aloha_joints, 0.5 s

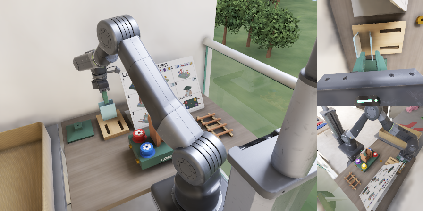R joints -20 53 58 0 69 109, 679 155 146, 0 0 -100, -100 -1 0, 24. Torso joints 470. Base. Camera -294 258 738, 76 -31 -57, -41 -91 -6
[-0.347, 0.931, 1.009, 0.003, 1.198, 1.908, 0.22, 0.470, 0.000, 0.000, 0.000]

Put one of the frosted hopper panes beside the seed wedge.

[-0.347, 0.929, 1.028, 0.000, 1.176, 1.909, 0.22, 0.470, 0.000, 0.000, 0.000]
